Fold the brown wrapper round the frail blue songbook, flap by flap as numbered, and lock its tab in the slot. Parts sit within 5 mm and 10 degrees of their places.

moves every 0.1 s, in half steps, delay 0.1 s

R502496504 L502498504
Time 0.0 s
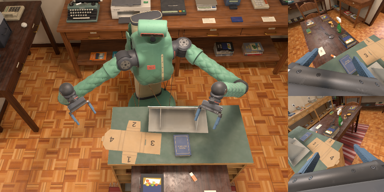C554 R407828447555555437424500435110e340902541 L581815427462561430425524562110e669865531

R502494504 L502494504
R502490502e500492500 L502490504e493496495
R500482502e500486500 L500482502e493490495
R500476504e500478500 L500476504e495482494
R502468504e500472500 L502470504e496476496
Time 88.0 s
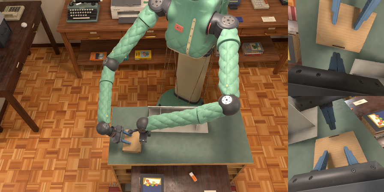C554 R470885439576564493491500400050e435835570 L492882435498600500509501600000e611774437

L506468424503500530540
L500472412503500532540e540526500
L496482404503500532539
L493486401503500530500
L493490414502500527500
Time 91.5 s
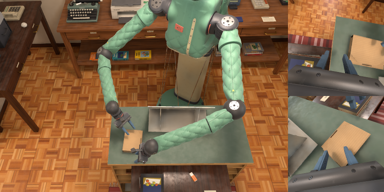C554 R471879452551576459430508429050e420836599 L478879404453588505510500600044e620786438

R505500529508536506500 L457548530
R507500530508536506500 L475538519
R508500529507534508500 L488522516
R508500529507534508500 L499508512
R508500526508534506500 L501500511
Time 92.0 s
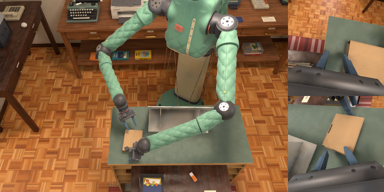C554 R472880459531581451411507456050e418837607 L469889410453588505509500600044e609793441

R506506525508534506500 L502498507
R505512519508534506500
R504520511508536506500
R504524505507536508500
R503530502507536508500
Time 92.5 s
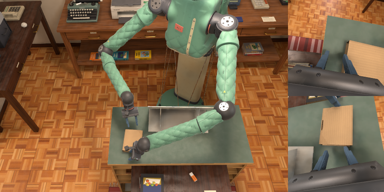C554 R473883464513585450402505483050e421841610 L469889411453588504509500600044e609793441

R502530497508532506500
R501524488506524505500
R501514486503514502500
R500504487
R500500490
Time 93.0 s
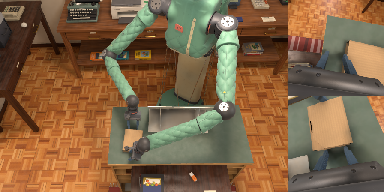C554 R473890462497588453400501508050e427847605 L469889411453588505509500600044e609793441

R500496493
R501496496
R500496497
hold
R501498498
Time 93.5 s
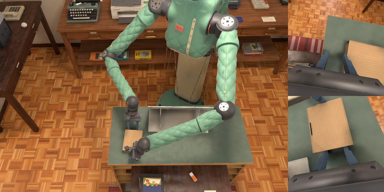C554 R473890460497588454400501509050e428847603 L469889411453588504509500600044e609793441

R501498498499500502500
hold
hold
hold
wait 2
R501492511 L504488495
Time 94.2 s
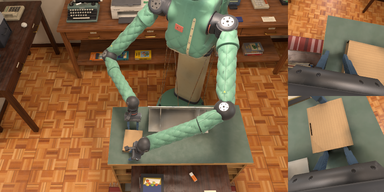C554 R473890460496588453400500509050e428847603 L469889411453588504509500600044e609793441

R499486524 L509478489
R488468536 L520462480
R474446538500500500540 L531446476500500500540
R455428539500500500540 L543430467500500500540
R448422538500500500540 L548426466500500500540
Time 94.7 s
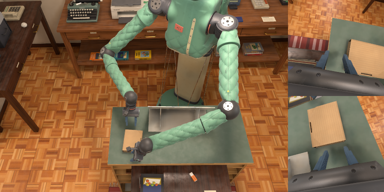C554 R469882467496588453400500509050e424845608 L474881406453588504509500600044e614790440

R444424533500500500540 L548432464500500500540
R448432525500500500528 L542442469500500500540
R458452518 L531456476500500500526
R476470512 L518472486
R490484507 L509486494
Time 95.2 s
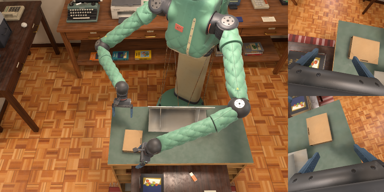C554 R456866474496588453400500509110e415835617 L484866398453588504509500600110e625782437

Le477504500
hold
hold
hold
hold
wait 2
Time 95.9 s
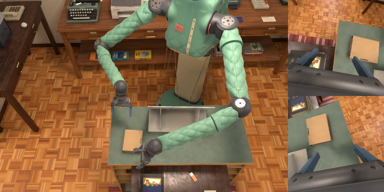C554 R455865474496588453400500509110e414834618 L484865397453588504509500600110e626781437

R503498500 L504496501
hold
hold
hold
hold
hold
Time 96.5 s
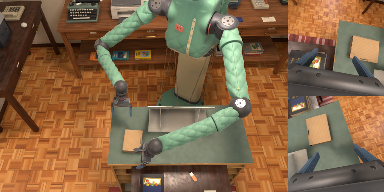C554 R455865474496588453400500509110e414834617 L485865397453588504509500600110e626781437

hold
hold
hold
hold
